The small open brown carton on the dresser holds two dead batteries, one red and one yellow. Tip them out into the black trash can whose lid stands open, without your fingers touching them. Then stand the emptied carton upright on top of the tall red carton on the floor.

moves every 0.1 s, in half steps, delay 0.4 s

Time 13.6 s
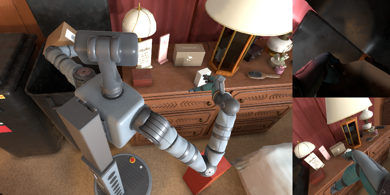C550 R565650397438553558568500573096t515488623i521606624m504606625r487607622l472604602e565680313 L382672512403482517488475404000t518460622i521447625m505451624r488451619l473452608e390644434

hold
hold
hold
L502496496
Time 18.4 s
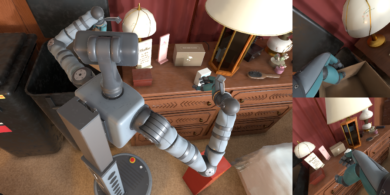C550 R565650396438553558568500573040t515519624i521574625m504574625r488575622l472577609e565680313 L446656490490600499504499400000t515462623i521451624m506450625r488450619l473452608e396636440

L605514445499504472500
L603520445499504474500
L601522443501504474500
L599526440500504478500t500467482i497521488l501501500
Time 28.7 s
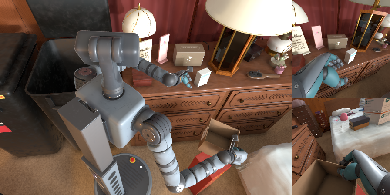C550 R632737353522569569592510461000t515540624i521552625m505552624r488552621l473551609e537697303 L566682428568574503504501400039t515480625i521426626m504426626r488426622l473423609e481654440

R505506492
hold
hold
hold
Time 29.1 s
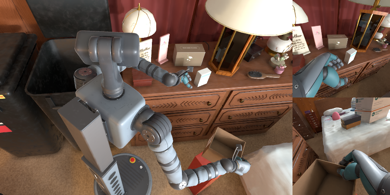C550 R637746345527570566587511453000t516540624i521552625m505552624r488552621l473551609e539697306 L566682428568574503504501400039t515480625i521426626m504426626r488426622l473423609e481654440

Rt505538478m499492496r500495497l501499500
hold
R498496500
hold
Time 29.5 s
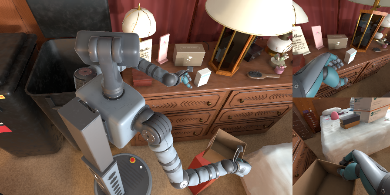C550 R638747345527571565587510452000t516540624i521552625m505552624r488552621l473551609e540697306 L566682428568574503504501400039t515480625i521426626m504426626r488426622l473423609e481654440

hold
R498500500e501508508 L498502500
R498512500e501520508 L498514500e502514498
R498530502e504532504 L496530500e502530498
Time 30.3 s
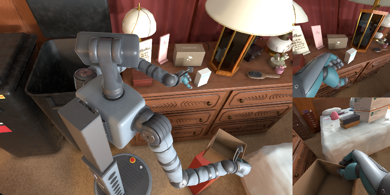C550 R638749345527571565587510452000t515540624i521552625m503552624r487551620l474550609e540701307 L566685428568574503504501400039t515480625i521426626m504426626r488426622l473423609e481657440

R496540500i498475487m501493497r501497499l499500500e502542500 L496540500e502542498
R496538500e502542500 L496538500e502542498
R498530500e500542500 L498532500e504538498
R498516500e500530498 L498518500e504524498
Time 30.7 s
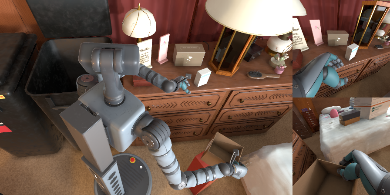C550 R638760345527571565587510452000t515540624i521552625m503552624r487551620l474550609e540711307 L566696428568574503504501400039t515480625i521426626m504426626r488426622l473423609e481668440

Re502510498
Ri498475486r501496498l501499500
hold
hold
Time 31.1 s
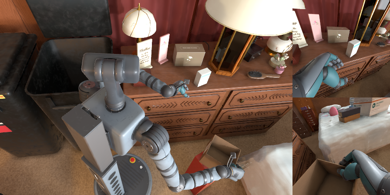C550 R638768345527571565587510452000t515540624i521552626m503552624r488552621l473551609e539720307 L566704428568574503504501400039t515480625i521426626m504426626r488426622l473423609e481675440

L496500500
R496500500502500498500
R494506501503500494500
R494510501503500494500
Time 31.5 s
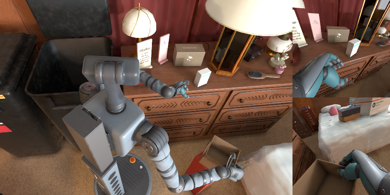C550 R638768345527571565587510452000t515540624i521552625m503552624r488552620l473550609e540720306 L566704428568574503504501400039t515480625i521426626m504426626r488426622l473423609e481675440

R494510501503500494500
R492508501505500492500
R492508503505500492500
R492510503503500494500
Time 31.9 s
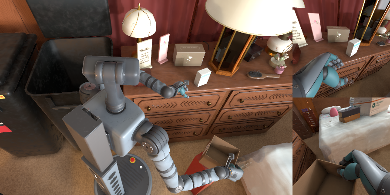C550 R638769345529569566587508452000t515540624i521552625m503552624r488552620l473550609e539720307 L566704428568574503504501400039t515480625i521426626m504426626r488426622l473423609e481675440

R494510501503500494500t504538478r500497499l501498499
R494508501503500494500
R496508500502500496500
R496508500
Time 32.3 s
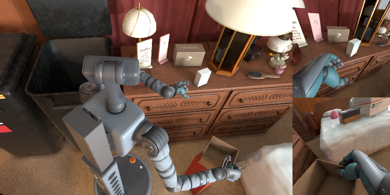C550 R637772346533566568588505452000t515540624i521552625m503552624r488552620l473550609e537721307 L566704428568574503504501400039t515480625i521426626m504426626r488426622l473423609e481675440

R498508500
R498510500
R496512500
R498498500500500500500
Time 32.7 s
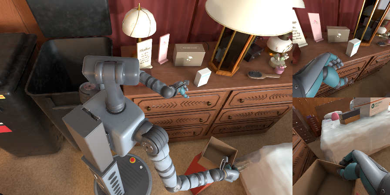C550 R636774346535564569588503453000t515540624i521552625m504552624r488551621l474550609e537721307 L566704428568574503504501400039t515480625i521426626m504426626r488426622l473423609e481675440

R496496500
hold
hold
hold
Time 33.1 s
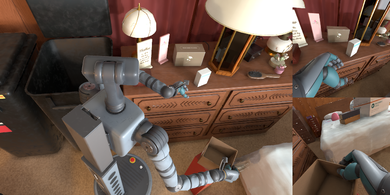C550 R637775346535564569588503453000t515540624i521552625m504552624r488551620l474549608e538721308 L566704428568574503504501400039t515480625i521426626m504426626r488426622l473423609e481675440

Ri497474486l499500500
Rt503533483i498478488m501494497
R496498500t501515495i499490496m500498499r500499500
Rt500499500i500501500m500501500r500501500l501500500
Rl500501500
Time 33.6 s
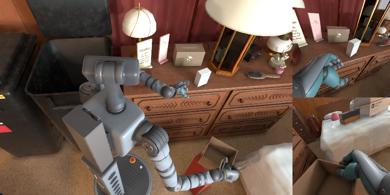C550 R637775346535564569588503453000t515540624i521552625m504552624r488551620l474549608e537721308 L566704428568574503504501400039t515480625i521426626m504426626r488426622l473423609e481675440

Rt500499499i500502500m500502500r500502500l500502500
Rt500499500i500502500m500502500r500503500l500503500
Rt500497500i500505500m500505500r500506500l499505500
R498498500500500500500t499490500i500511499m500510500r500510500l499514501
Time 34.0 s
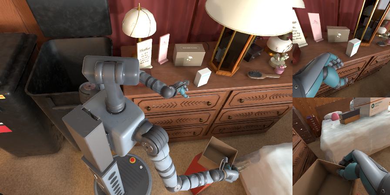C550 R636775346535564569588503452001t516538625i521554626m504553624r488552620l474550608e537721307 L566704428568574503504501400039t515480625i521426626m504426626r488426622l473423609e481675440

Rt500486500i500515500m500515501r500516501l498517501
Rt500488500i500513500m500513501r500514501l499515501
Rl500510500
hold
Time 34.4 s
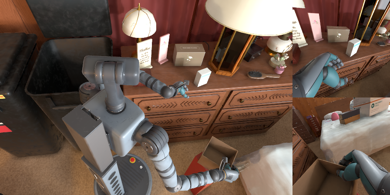C550 R636775346535564569588503453011t515533624i521560625m504559624r488558620l473557609e537721307 L566704428568574503504501400039t515480625i521426626m504426626r488426622l473423609e481675440

Rr500501500l500503500
hold
R498496500t500499500m500501500r500501500l500501500
R496486498t500493500i500506500m500507500r500507500l500507500
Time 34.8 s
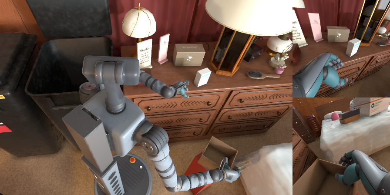C550 R636775346535564569588503453035t515522624i521572625m504572625r488572621l472574609e537721307 L566704428568574503504501400039t515480625i521426626m504426626r488426622l473423609e481675440

R495474493i500507500r500507500
R491454489
R490432483
R483420470
R478420459500500500500
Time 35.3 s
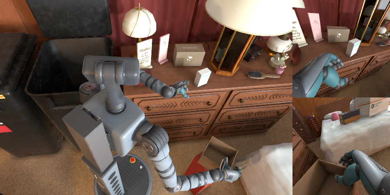C550 R636772345535564569588503452046t515516624i521577626m504577625r488578621l472580610e536721306 L566704428568574503504501400039t515480625i521426626m504426626r488426622l473423609e481675440

R473424451
R470428446
R473444455
R481462468e485482474
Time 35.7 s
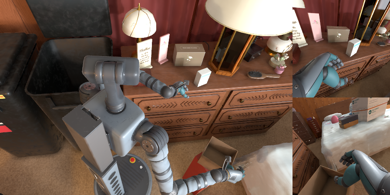C550 R633756339535564568588503452049t515515624i521579625m504579625r488580621l472581610e530719298 L566704428568574503504501400039t515480625i521426626m504426626r488426622l473423609e481675440

R492480483e493492489
hold
R498498500
hold
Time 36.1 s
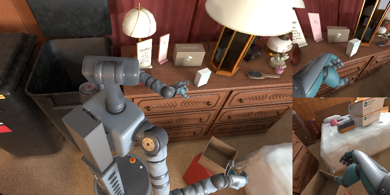C550 R628744329535564569588503452049t515515624i521579625m504579625r488580621l472581610e525713288 L566704428568574503504501400039t515480625i521426626m504426626r488426622l473423609e481675440

hold
hold
hold
R498500500
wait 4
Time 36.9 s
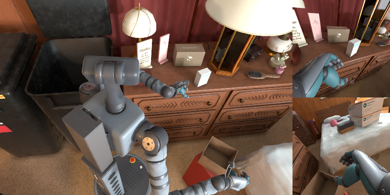C550 R627744329535564569588503453049t515515624i521579625m504579625r488580621l472581610e524713287 L566704428568574503504501400039t515480625i521426626m504426626r488426622l473423609e481675440

hold
hold
hold
hold
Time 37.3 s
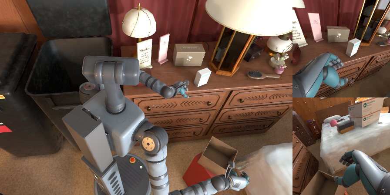C550 R627744329535564569588503453049t515515624i521579625m504579625r488580621l472581610e524713287 L566704428568574503504501400039t515480625i521426626m504426626r488426622l473423609e481675440

hold
hold
hold
hold
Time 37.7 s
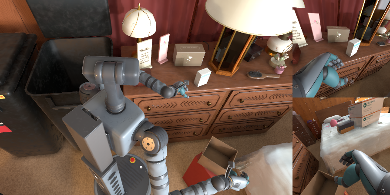C550 R628744329535564569588503453049t515515624i521579625m504579625r488580621l472581610e524713287 L566704428568574503504501400039t515480625i521426626m504426626r488426622l473423609e481675440

done
